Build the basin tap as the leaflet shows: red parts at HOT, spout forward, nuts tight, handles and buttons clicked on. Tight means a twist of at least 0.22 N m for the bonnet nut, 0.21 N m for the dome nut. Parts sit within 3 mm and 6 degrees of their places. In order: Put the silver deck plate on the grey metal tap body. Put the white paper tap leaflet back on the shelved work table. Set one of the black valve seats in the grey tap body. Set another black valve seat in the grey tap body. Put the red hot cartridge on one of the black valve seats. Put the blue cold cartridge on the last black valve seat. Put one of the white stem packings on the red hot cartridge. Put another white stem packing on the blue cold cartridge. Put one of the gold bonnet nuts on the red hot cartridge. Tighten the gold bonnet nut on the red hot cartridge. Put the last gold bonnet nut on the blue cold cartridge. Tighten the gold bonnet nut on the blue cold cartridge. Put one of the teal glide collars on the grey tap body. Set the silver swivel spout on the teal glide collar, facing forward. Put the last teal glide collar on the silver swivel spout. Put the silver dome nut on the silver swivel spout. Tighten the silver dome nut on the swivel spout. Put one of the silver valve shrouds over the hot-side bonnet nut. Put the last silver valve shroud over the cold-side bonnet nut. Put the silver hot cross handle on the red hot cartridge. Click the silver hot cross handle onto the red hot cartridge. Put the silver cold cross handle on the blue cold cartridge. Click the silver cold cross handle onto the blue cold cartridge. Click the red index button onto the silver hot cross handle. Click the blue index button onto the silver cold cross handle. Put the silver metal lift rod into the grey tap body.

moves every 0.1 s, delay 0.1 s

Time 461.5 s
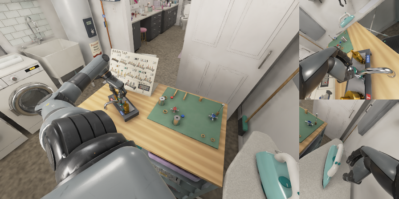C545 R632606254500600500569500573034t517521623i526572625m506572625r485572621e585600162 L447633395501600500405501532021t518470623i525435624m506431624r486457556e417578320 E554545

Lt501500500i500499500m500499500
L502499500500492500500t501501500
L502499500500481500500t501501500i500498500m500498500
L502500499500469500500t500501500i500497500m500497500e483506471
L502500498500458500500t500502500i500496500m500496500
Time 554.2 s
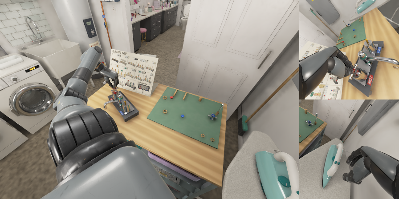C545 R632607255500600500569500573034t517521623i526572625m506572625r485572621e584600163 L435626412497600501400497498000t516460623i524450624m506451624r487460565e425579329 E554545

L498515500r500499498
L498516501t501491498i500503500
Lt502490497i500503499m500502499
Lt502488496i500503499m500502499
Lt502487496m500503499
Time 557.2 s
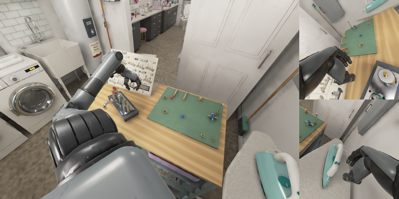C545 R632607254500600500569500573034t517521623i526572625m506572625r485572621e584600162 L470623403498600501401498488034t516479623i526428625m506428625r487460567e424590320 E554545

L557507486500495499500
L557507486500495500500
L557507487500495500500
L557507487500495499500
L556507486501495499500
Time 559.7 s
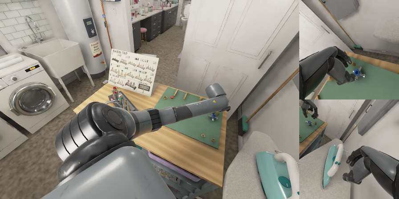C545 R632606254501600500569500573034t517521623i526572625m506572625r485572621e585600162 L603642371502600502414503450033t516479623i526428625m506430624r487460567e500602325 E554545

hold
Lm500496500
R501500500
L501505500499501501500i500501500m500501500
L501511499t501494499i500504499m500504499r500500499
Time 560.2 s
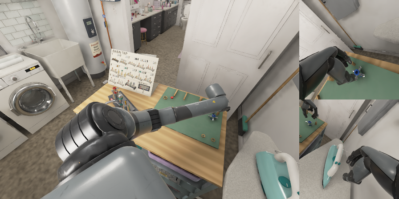C545 R632606254501600500569500573034t517521623i526572625m506572625r485572621e585600162 L603643371503600502414504450033t516479623i526428625m506429624r487460567e500602325 E554545

L500518498498501502500t502484497i499509498m500509498r500500497
R501501501 L500527497t503475494i499513497m500511496
L501524500t500503501i500498501m500496501r500500501
L500517500
L498510500t498517504
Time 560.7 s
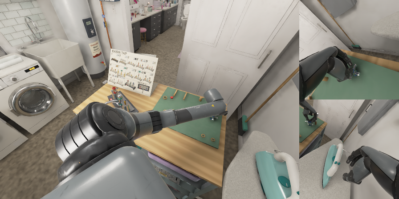C545 R631607254500600500569500573034t517521623i526572625m506572625r485572621e584600162 L603651370502600501413502450005t519460619i525439623m506439622r487460565e500603323 E554545

Lt498516503m500494501
L498511503t498511502m500497501
R503502504 L500508504m500499500
Lt498502501m500501500
R500500500 L499503500t500497501
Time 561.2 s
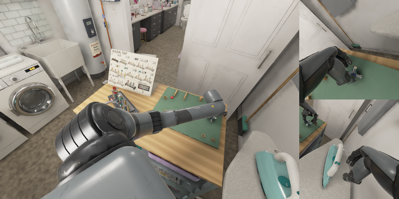C545 R632607255500600500569500573034t517521623i526572625m506572625r485572621e584600162 L603653371501600501413501451036t516483624i526430625m506430625r487460567e501603323 E554545

L500498500t501495501
L500491500t502494500
L500483501t502494500
L499480501t501496499
L499482500m500499500
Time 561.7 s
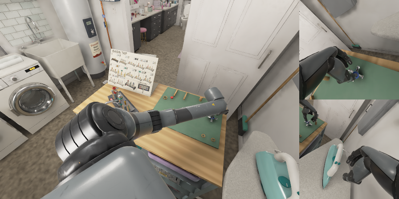C545 R631607254500600500569500573034t517521623i526572625m506572625r485572621e584600162 L603648370501600500413501450029t517477624i526430625m506432624r487460567e500603323 E554545

L500487500m500498500
L501495500m500498501
Lm500499500
hold
hold
L497499497502504500500t500502500i500498500m500496500
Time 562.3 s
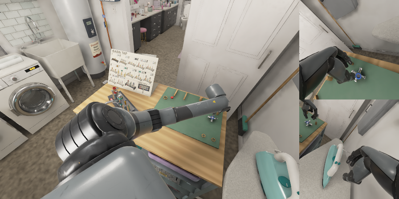C545 R632607254500600500569500573034t517521623i526572625m506572625r485572621e584600162 L603644371501600501413501450028t517476624i526430625m506431625r487460567e500602324 E554545

L494499494504509500500
L491500492506515500500
L491501493509520500500
L493502495510523500500m500501500
L495502496511525500500m500501500
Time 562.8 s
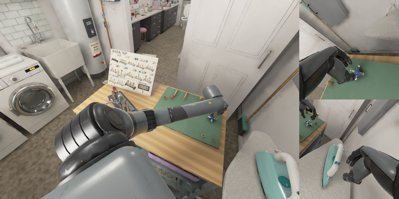C545 R631607254500600500569500573034t517521623i526572625m506572625r485572621e584600162 L600644368502599510405505470033t517478624i526429625m506428624r487460567e493604326 E554545

L496502497511526500500
L497503497511526500500
L496503498511526500500
L496502497511526500500
L496502497511526500500
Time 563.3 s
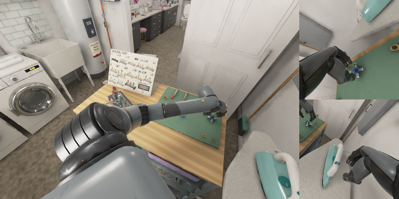C545 R631607254500600500569500573034t517521623i526572625m506572625r485572621e584600162 L598645366511595528402506519032t517478624i526429625m506428624r487460567e486601332 E554545

L496503498511527500500
L496503498511527499500
L496503498511526499500
L496503498511526500500
L496503498511526500500
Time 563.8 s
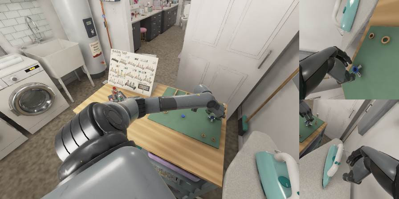C545 R631607254500600500569500573034t517521623i526572625m506572625r485572621e584600162 L596646365529588538423497564032t517478624i526429625m506429624r487460567e483595337 E554545

L496502498511526500500
L497502498511525500500
L497502499508519500500
L498501500505513500500
hold
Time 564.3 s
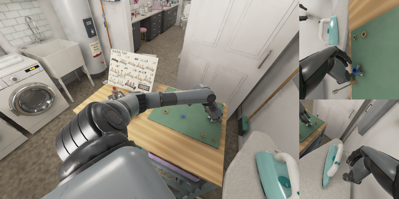C545 R631607254500600500569500573034t517521623i526572625m506572625r485572621e584600162 L595648364546580538458482589032t517478624i526429625m506429624r487460567e484591340 E554545

L500500500501502500500
hold
hold
L502505501500499501500t500498500i500502500m500502500
L504510502t500495499i500503499r500500499
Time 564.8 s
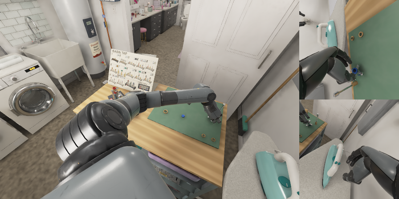C545 R631607254500600500569500573034t517521623i526572625m506572625r485572621e584600162 L595648364548579537463480591032t517478624i526429625m506429624r487460567e484590340 E554545

L505512503t500499500i500502500r500501500
L506511504r500501500
L505509503r500500501
L503506503
L502503501r500499500
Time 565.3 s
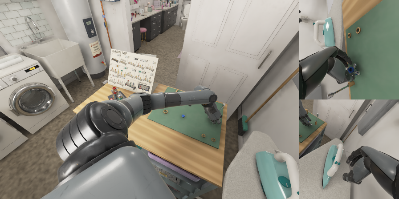C545 R631607254500600500569500573034t517521623i526572625m506572625r485572621e584600162 L598653366547580538463479590029t517476624i526431625m506430624r487460567e489591338 E554545

hold
hold
hold
Lt500495500i499506500m500505500
hold
Lt500495500i499506500
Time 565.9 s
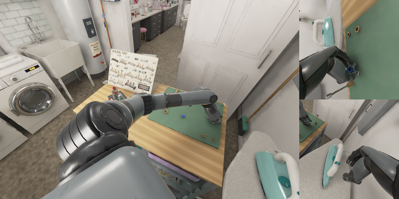C545 R631607254500600500569500573034t517521623i526572625m506572625r485572621e584600162 L598654366547580538462479590028t517476624i525432625m506431624r487460567e490591338 E554545

Lt500495500i499507500m500505500
Lt500495500i499506500m500505500
Lt500495500i499507499
Lt500498499i500503499m500501500
Lt501493498i500504499m500501499r500500499
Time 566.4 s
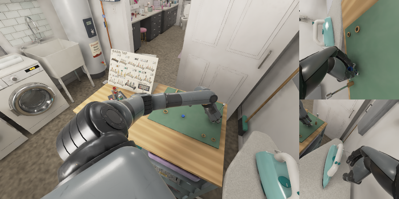C545 R631607254500600500569500573034t517521623i526572625m506572625r485572621e584600162 L598654366547580538462479590015t517470624i525440625m506438625r487460567e490591338 E554545

Lt501488496i500505498m500503498r500500497
Lt502486496i499507498m500505498
Lr500500497
Lm500506498r500500497
Lr500500497
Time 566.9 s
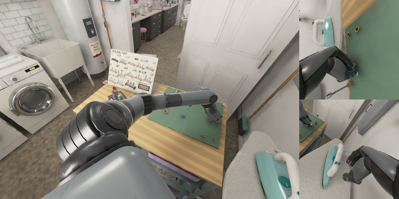C545 R631607254500600500569500573034t517521623i526572625m506572625r485572621e584600162 L598654366547580538462479590013t517469623i525441625m506438624r487459564e490591338 E554545

Lt501488497r500500497
L500498500
L500495500r500500497
L500490500
L499484500
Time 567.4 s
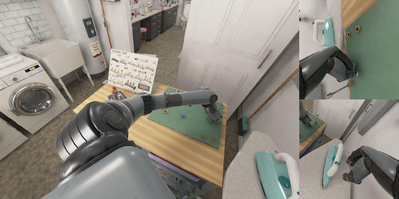C545 R631607254500600500569500573034t517521623i526572625m506572625r485572621e584600162 L598653366547580538462479590013t517469624i525441625m506438624r487459560e490591338 E554545

L499484500r500499498
L500488500
L500493500
L500497500r500498499
hold
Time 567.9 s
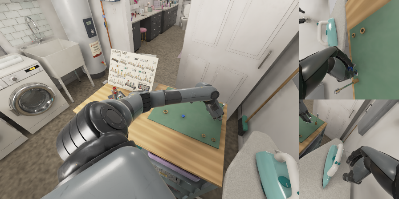C545 R631607254500600500569500573034t517521623i526572625m506572625r485572621e584600162 L598647366547579538462479590013t517469624i525441625m506438624r487458557e489589340 E554545

hold
L492497501498497500500
L483496502497495500500
L476495504496493500500
L471494505496491499500
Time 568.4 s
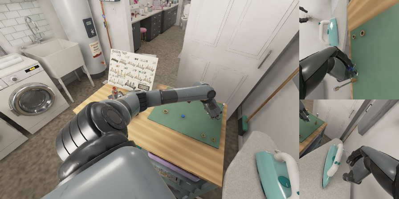C545 R631607254500600500569500573034t517521623i526572625m506572625r485572621e584600162 L593646367545581538458482589013t517469624i525441625m506438624r486457556e484590341 E554545

L461491507494488499500
L452490508493486500500
L447489508492485499500
L445489508491484499500
L445488509491483499500
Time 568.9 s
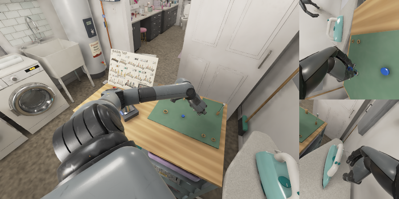C545 R631607254500600500569500573034t517521623i526572625m506572625r485572621e584600162 L569641370537585538437493577013t517469624i525441625m506438624r486457556e461588341 E554545

L446488509492484499500
L446489508492484500500e452475490
L445489508491484500500
L446489508491486501500
L445489508492487502500
